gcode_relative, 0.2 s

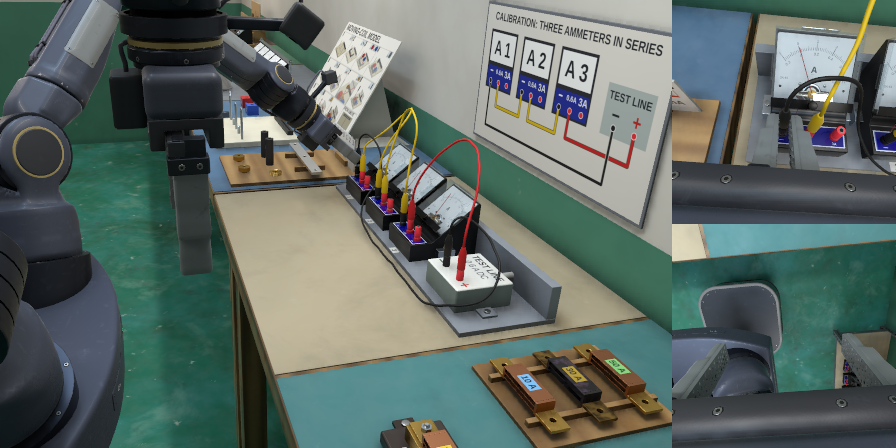R 258 -282 283, 0 0 -100, 0 -100 0, 110. L 630 437 85, 75 0 -66, 0 -100 0, 10. Base. Camera 234 -734 479, 27 87 -40, 96 -28 3

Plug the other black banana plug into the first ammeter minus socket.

T1 G91 G1 X-0.5 Y-0.4 Z0.1
T2 G91 G1 X-0.9 Y0.4 Z-6.7 A0.0 B1.1 C0.1 S0.0
